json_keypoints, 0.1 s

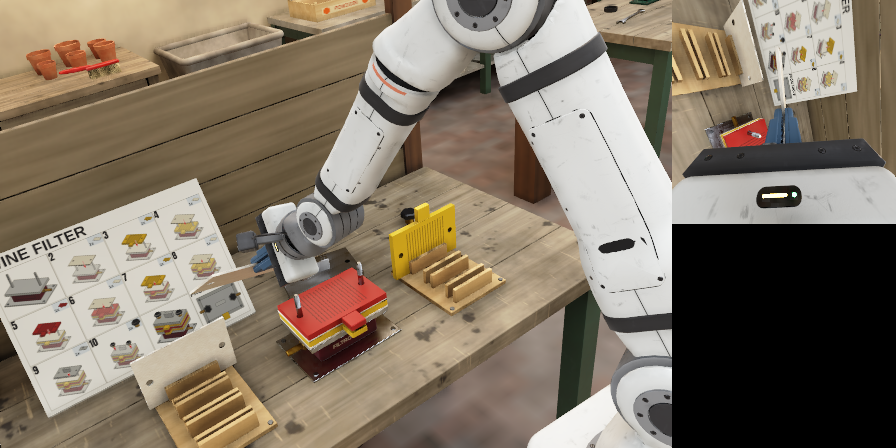R 276 -560 245, 27 -73 -62, -9 -66 74, 3. Base. Camera 498 213 771, -37 -78 -52, -86 49 -14
{"arm": {"points": [244.5, -471.4, 320.0, 277.5, -552.0, 236.7, 275.5, -567.1, 253.6]}, "base": [0.0, 0.0, 0.000]}

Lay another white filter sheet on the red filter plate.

{"arm": {"points": [220.9, -455.5, 296.0, 251.8, -549.2, 227.0, 249.6, -560.2, 244.0]}}
